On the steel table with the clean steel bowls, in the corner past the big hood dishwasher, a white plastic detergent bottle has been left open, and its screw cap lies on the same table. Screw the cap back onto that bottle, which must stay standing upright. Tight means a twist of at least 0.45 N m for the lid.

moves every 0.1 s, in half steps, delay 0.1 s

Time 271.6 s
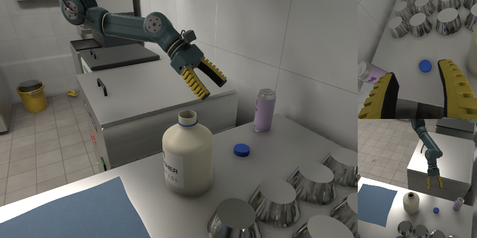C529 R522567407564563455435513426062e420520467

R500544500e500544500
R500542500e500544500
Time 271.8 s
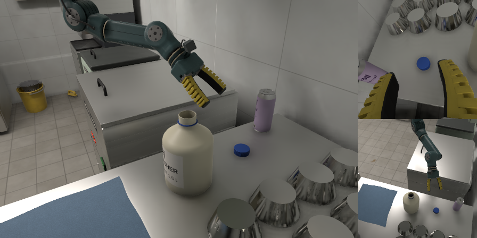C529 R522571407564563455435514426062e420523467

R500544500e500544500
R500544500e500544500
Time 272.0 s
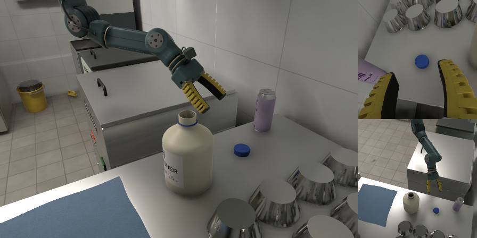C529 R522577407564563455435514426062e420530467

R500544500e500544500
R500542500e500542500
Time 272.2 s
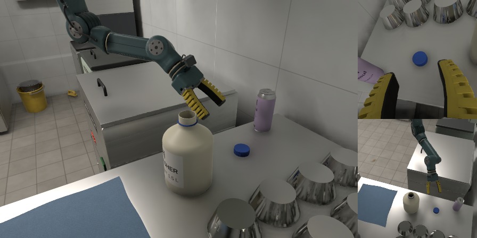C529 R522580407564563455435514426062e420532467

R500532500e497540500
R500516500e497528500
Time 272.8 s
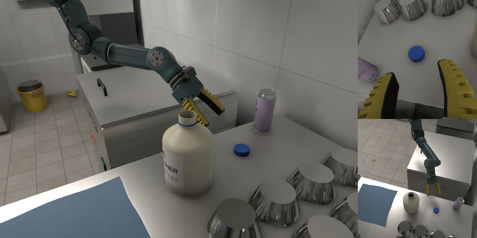C529 R522587407564563455435513426062e420540468

R504502498
R521512488496500502500
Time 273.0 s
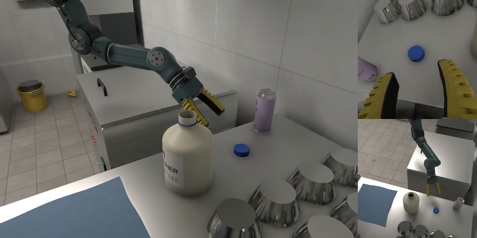C529 R522587407564563455435513426062e420540467

R543522474492498504500
R563530463490498507500
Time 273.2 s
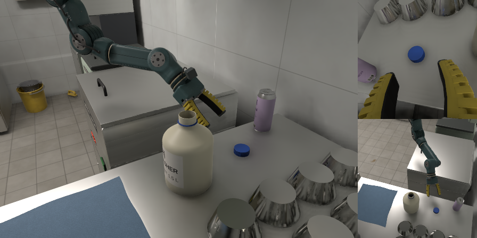C529 R523588406563563455434512425062e422541467

R567536461490498507500
R559534465490498507500
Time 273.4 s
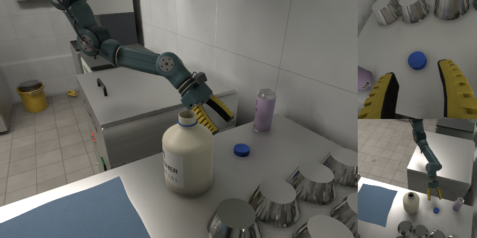C529 R532592401562563452435507424062e434541463

R543530474491498509500
R523518485
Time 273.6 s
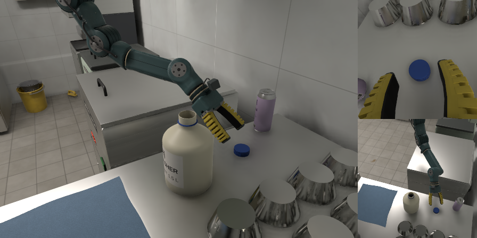C529 R537596397560563451435502424062e441541460

hold
hold
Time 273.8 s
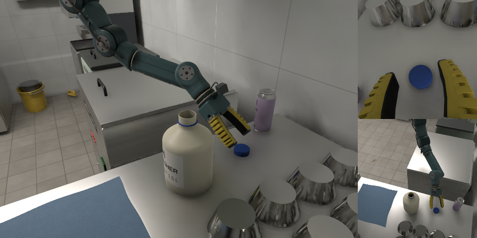C529 R540597396560563450436500424062e443541460

hold
R510522493498502499500
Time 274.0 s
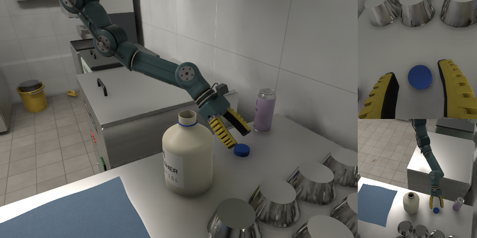C529 R539598396559563450436500424062e443541460

R519544484
R516540487
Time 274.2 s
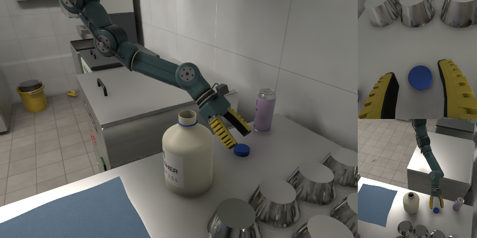C529 R540601395559563449435500424062e446541458

R509524494
R500514500
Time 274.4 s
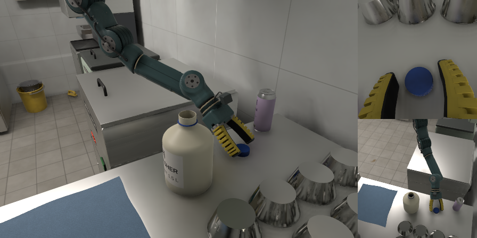C529 R542604394559562449435500424062e449541457

hold
hold
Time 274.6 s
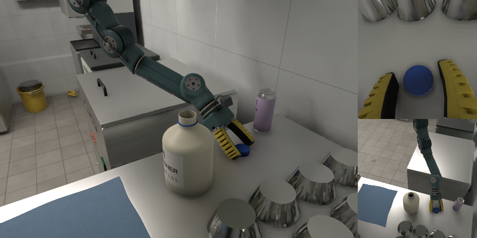C529 R542605394559562449435500424062e449541457

R500500500500500500460
R500500500500500500460
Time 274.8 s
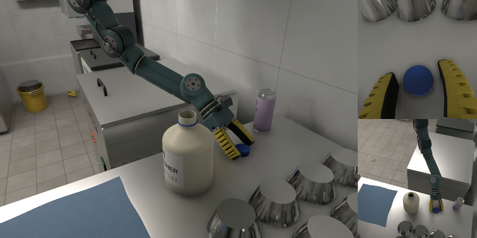C529 R542605394559562449435500424061e449541457

R500500500500500500460
R500500500500500500460
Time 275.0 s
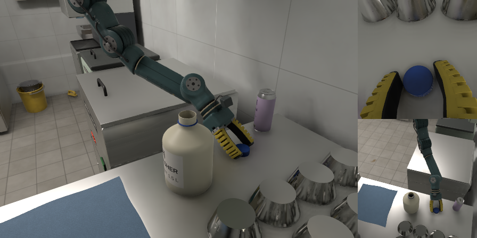C529 R542605394559562449435500424041e449541457

R500500500500500500460
hold
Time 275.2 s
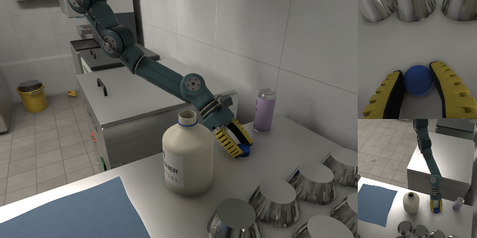C529 R542605394559562449435500424040e449541457

hold
hold
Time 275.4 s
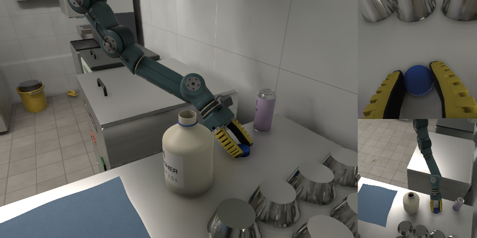C529 R542605394559562449435500424039e449541457

hold
R498478499
R497452498
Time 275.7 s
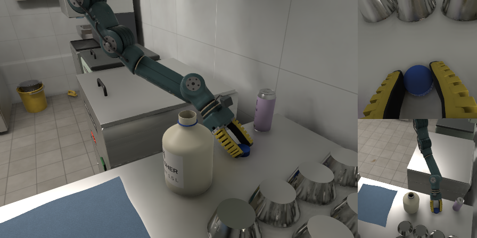C529 R542605394559562449435500424039e449541457

R495422494500502500500
R490402490499504502500
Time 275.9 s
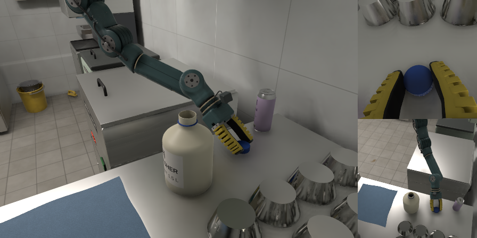C529 R542599393559562449435500424039e445540458

R480394486499506502500
R473396479500508500500
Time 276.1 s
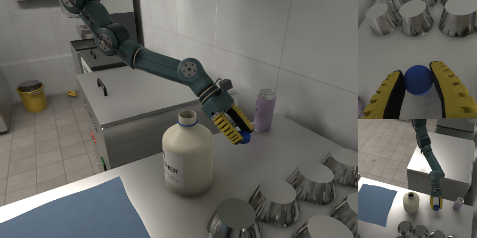C529 R540587392558562448434500425039e443539460

R465400470500510500500
R457404464500512500500
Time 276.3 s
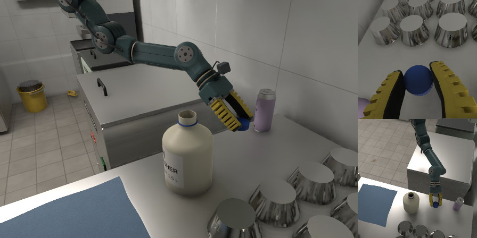C529 R537577390557562447432500427039e440537460

R448412459500514500500
R441420451499516502500
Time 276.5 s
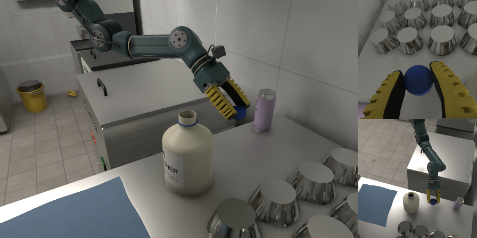C529 R533569387556562445430500429039e439537460

R433430446499518502500
R427442441500520500500
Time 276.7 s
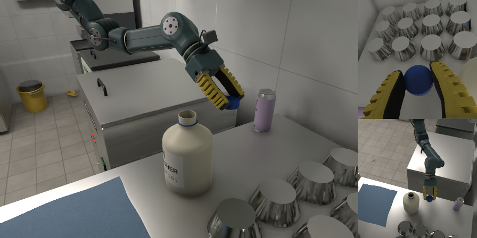C529 R526558381552562441425500434039e437535460

R422456437500524500500
R423468436499524502500
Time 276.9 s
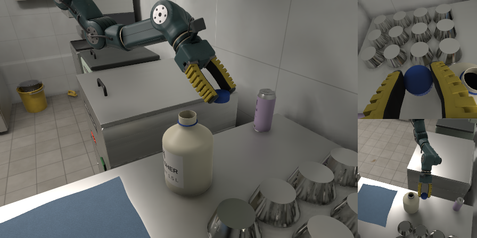C529 R518553375548562438420500440039e436534459

R435484447499520502500
R452496461500514500500
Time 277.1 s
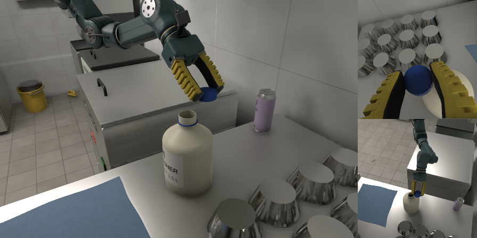C529 R509550368542562434416500446039e436534458

R474500482500508500500
R492500494
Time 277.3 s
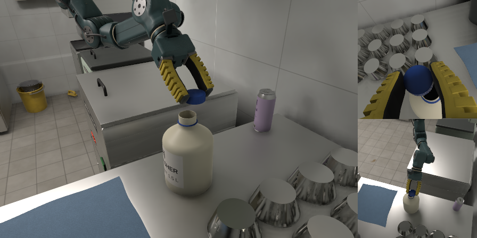C529 R506550365540563433414500449039e436534458

hold
hold
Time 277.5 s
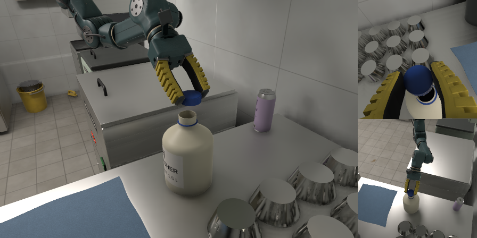C529 R505550365539563432413500450039e435534458

R494522508
R488544514
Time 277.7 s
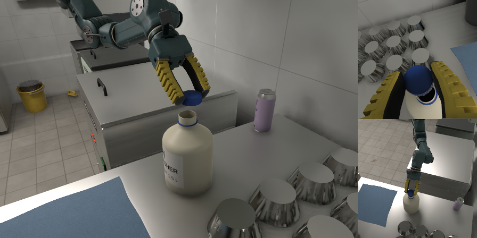C529 R505550365539562432413500450039e435534459

R489548512
R497534505
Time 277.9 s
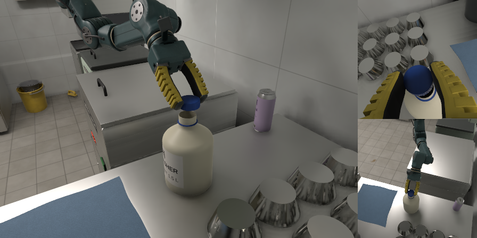C529 R504554366539563432413500450039e433535460

R502524501
R500518500500500500522
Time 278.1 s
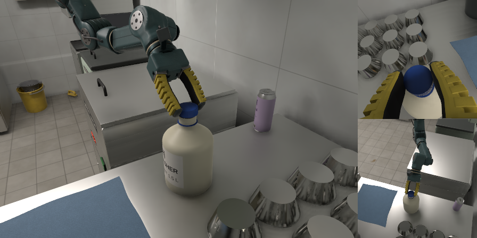C529 R503558367539562432413500451039e432536461

R500518500
hold
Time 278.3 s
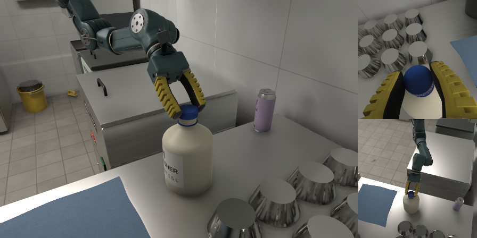C529 R503561367538563432413500450046e432536461

hold
R499500502502500501500
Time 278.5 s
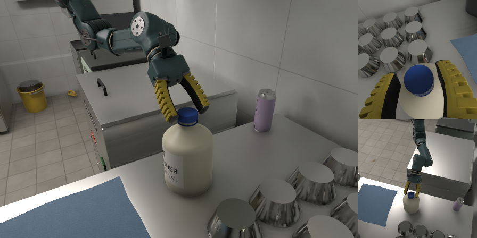C529 R503561367539562432413500450058e432536461

R499498502510500507500
R500498500521500512500
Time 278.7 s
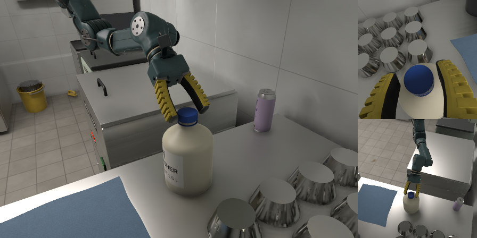C529 R503561367538564433413500450058e433535460

R501496498528500515500
R500498500532500517500
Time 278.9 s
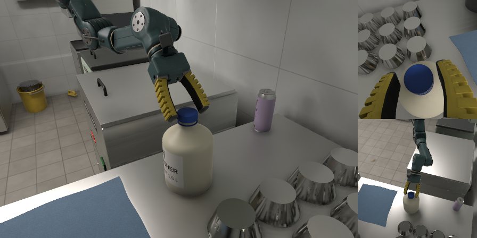C529 R503560367536569437413500451058e435535459

R499498502533500519500
R499498502533500519500
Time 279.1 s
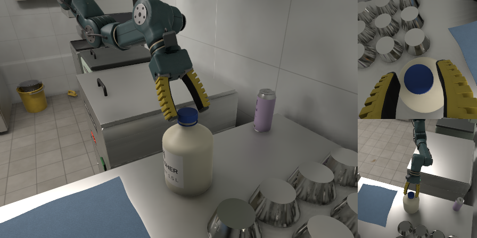C529 R503560367530580448413500450058e441531452

R502498501532500520500
R500500500532500520500
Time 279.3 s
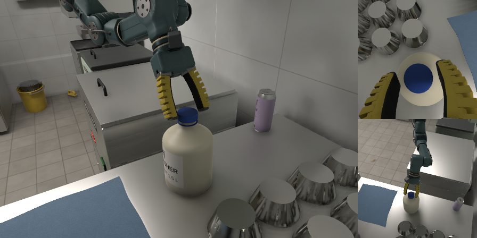C529 R503560367526586455413500450058e444529450

R500500500533500519500
R499500502533500519500
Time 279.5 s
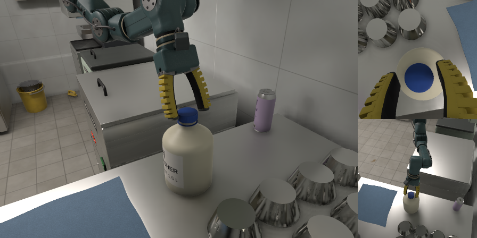C529 R503560367518593468413500450058e451524442

R499500502532500517500
R499500502532500517500
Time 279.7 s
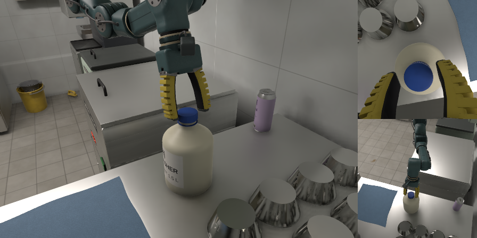C529 R503560367513597477413500450058e454522440

R499500502527500517500
R500498500522500513500
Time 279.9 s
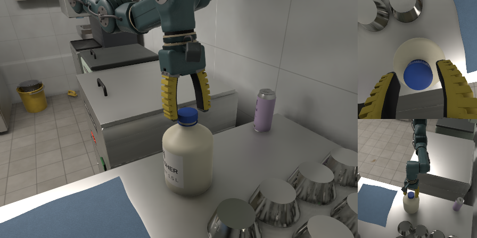C529 R503560367507599489413500450058e458518435

R499500502514500508500
hold
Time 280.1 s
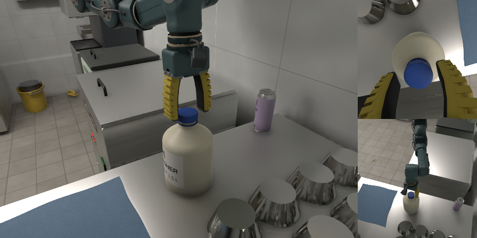C529 R503560367501600497413500450058e461514431

hold
hold
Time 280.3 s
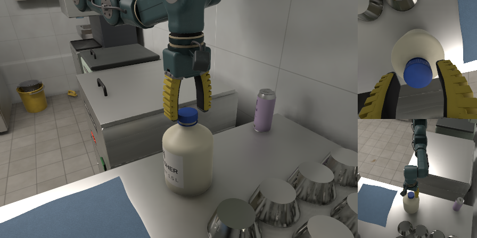C529 R503560368500600500413500450058e462513429

R500500500500500500460
R500500500500500500460
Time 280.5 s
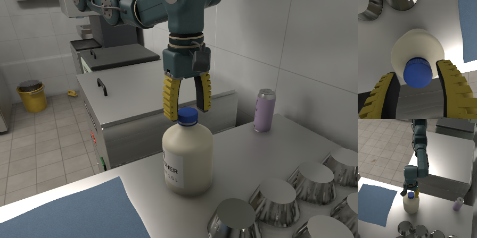C529 R503560368500600500413500450058e462513430

R500500500500500500460
R500500500500500500460
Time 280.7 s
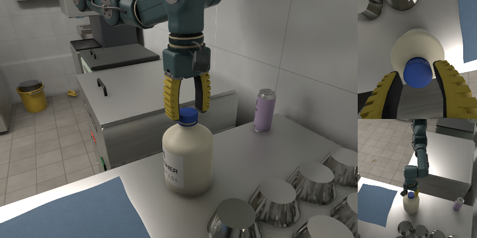C529 R503560368500600500413500450040e462513429

R502502501500500500490
R502502501500500500490
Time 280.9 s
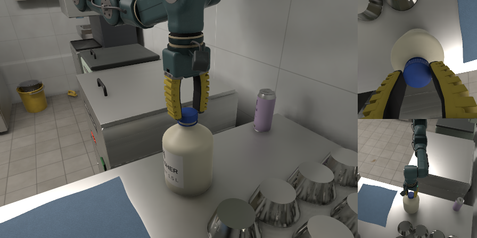C529 R503560367500600500413500450038e462513429

R502504501500508500490
R502504501500544500490
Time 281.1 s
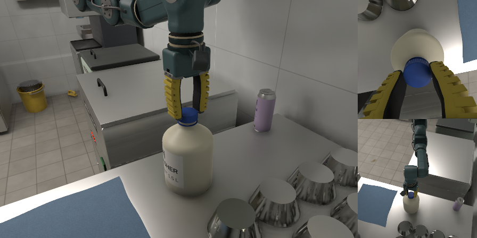C529 R503560367500600500413500451037e462513429

R502506501500580500490
R502506501500600500490
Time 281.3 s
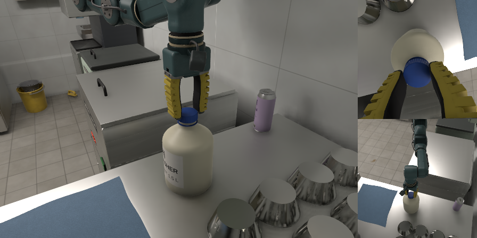C529 R503560367500600500405500470037e462513429

R502508501500604500490
R500508503500606500500
